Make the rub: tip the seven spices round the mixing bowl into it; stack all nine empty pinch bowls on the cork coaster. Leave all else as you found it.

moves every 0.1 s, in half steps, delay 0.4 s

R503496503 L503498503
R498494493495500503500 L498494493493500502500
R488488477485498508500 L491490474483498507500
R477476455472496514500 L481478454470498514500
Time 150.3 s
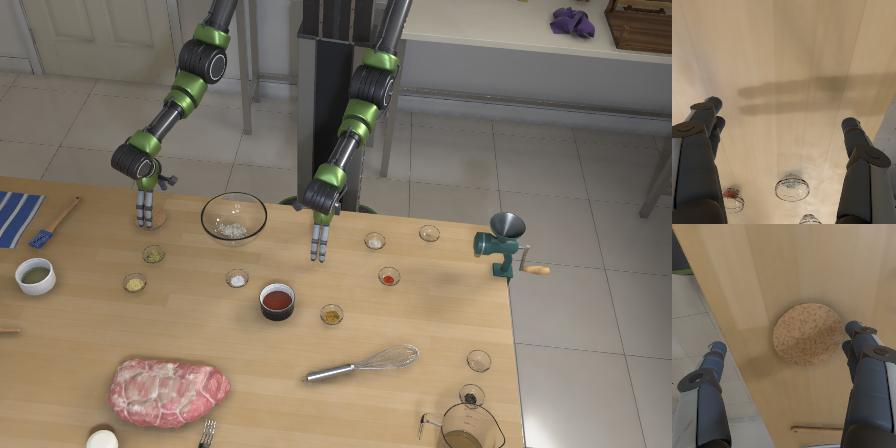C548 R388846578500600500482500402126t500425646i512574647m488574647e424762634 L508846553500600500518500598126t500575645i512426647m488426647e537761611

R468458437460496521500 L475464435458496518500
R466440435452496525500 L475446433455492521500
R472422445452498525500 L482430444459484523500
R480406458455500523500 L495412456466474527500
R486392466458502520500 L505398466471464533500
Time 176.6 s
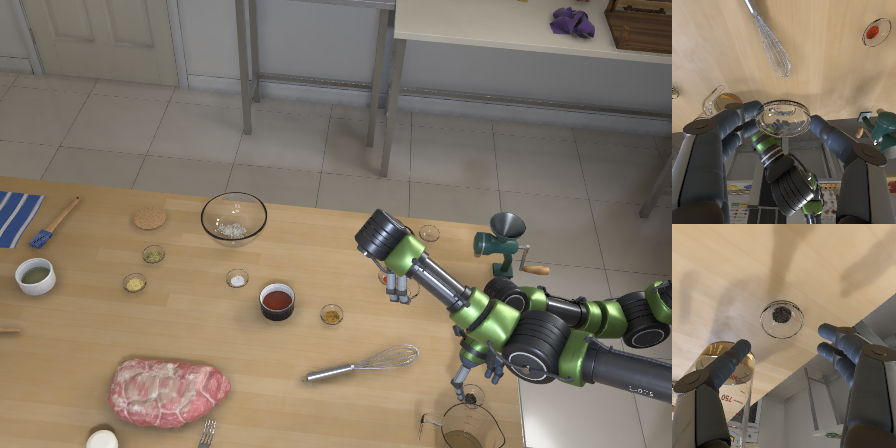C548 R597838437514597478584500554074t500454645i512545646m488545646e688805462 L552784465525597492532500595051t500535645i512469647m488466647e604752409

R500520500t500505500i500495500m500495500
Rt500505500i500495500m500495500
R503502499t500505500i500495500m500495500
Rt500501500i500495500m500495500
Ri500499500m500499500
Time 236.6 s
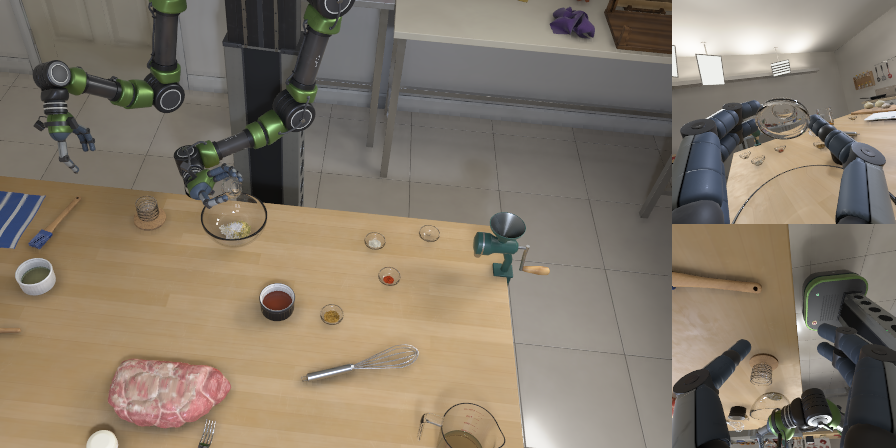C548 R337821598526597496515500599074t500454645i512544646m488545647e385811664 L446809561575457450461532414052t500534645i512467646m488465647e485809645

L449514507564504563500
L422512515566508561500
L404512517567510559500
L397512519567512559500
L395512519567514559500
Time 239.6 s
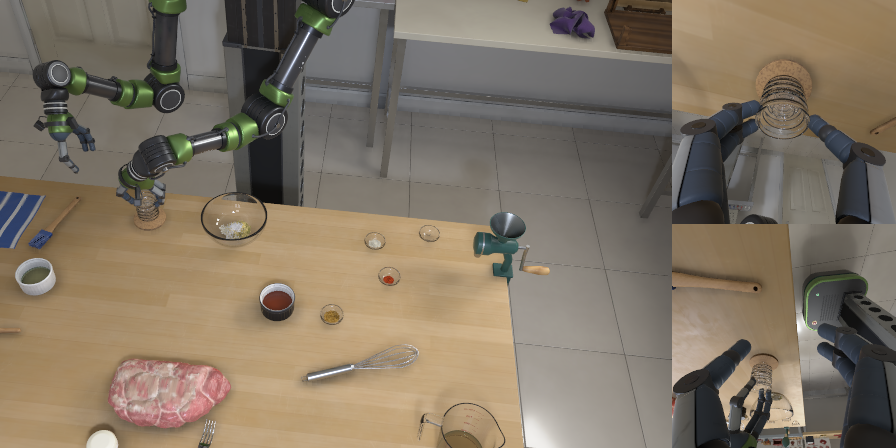C548 R337821598526597496515500599074t500454645i512544646m488545647e385811664 L385834570497597526400500491052t500534645i512467646m488465647e465793617

L501496503t500504500i500495500m500495500
L502488501t500510500i500491500m500492500
L507466498500498500500t500508500i500492500
L517446493500496500500t500506500
L543434478500488500500
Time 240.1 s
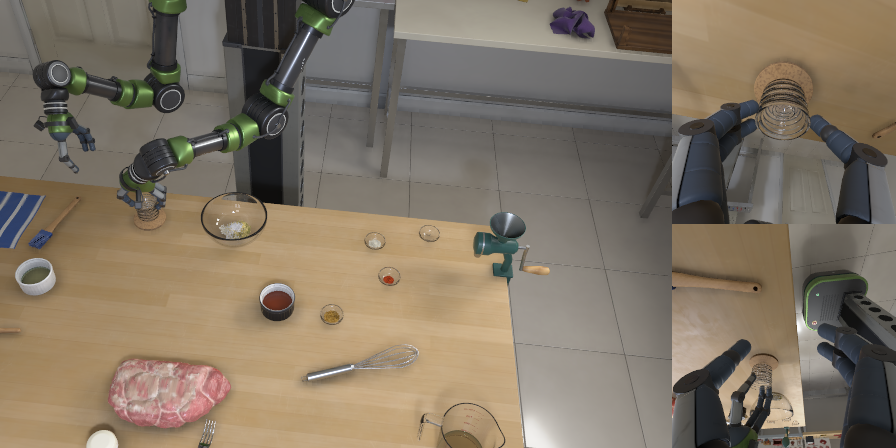C548 R337821598526597496515500599074t500454645i512544646m488545647e385811664 L385835570497597526400499491057t500537645i512464647m488463647e466793617

L574434461500480500500
L603446441500472500500
L623460430500468500500
L634476423501466498500
L638490423501464498500
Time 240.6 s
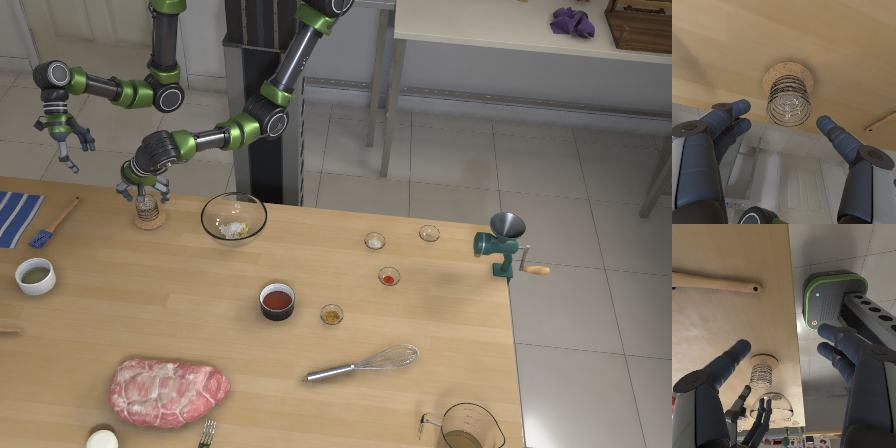C548 R337821598526597496515500599074t500454645i512544646m488545647e385811664 L388827568496597525401499486073t500546645i512456647m488455647e466793616

L639496421501462498500
L639498421500462500500
L639498421500462500500
L641498421500462500500
L641500421501462498500
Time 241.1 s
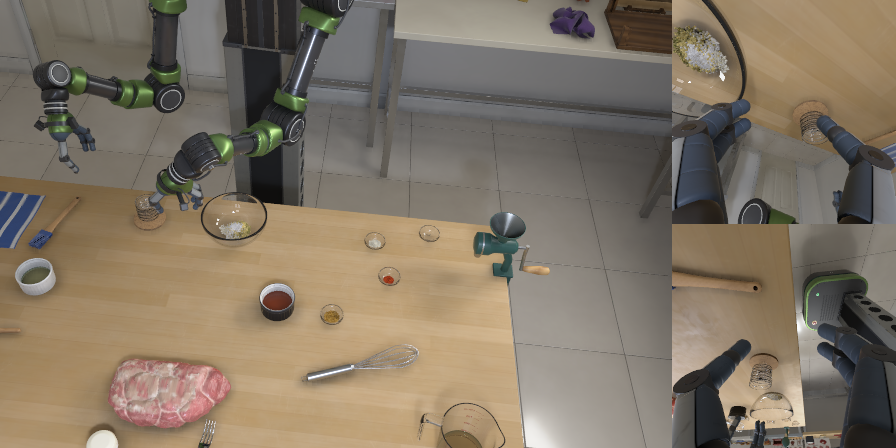C548 R337821598526597496515500599074t500454645i512544646m488545647e385811664 L414820552490597524407499463073t500546645i512455647m488455647e478797614

L641500419499462497500
L641498419499462497500
L641498419498462499500
L641498421498460499500
L639498421500460500500
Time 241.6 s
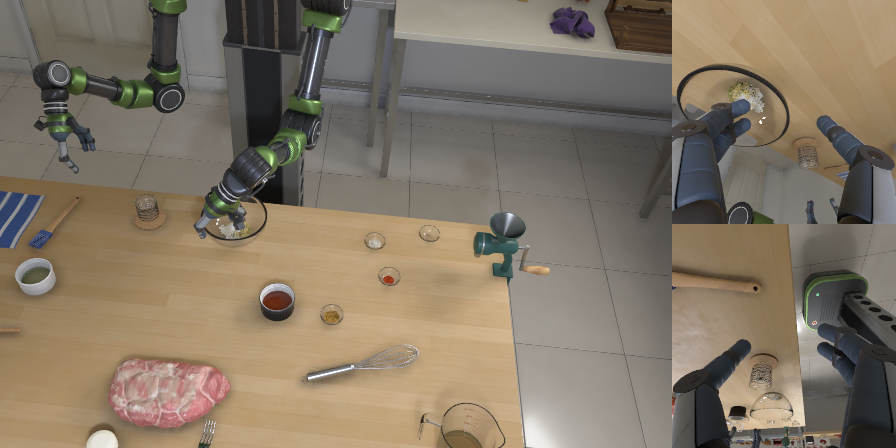C548 R337821598526597496515500599074t500454645i512544646m488545647e385811664 L444820534483596521421500438073t500546645i512455647m488455647e490799611

L639498421500462500500
L639500421498462499500
L639504421499462497500
L636510424499462497500
L626532429499466497500
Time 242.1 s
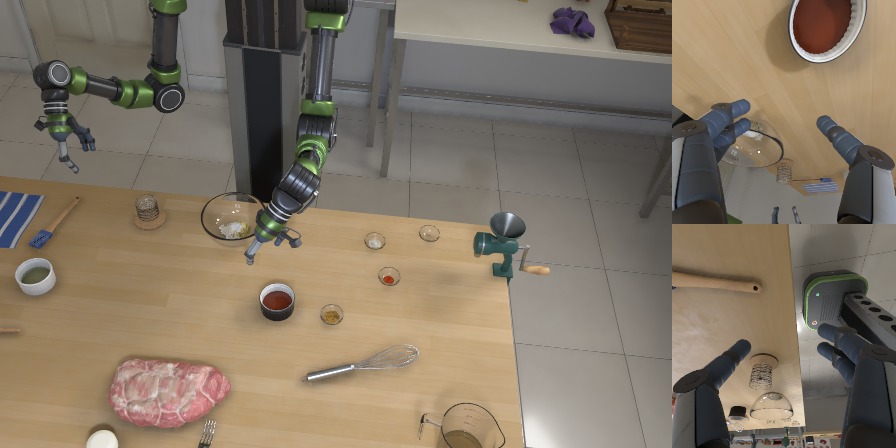C548 R337821598526597496515500599074t500454645i512544646m488545647e385811664 L473820516478596515442500418073t500546645i512455647m488455647e501796605

L613556437498468499500
L595570446498474499500
L579570456498478499500
L556556470499484497500
L535538482
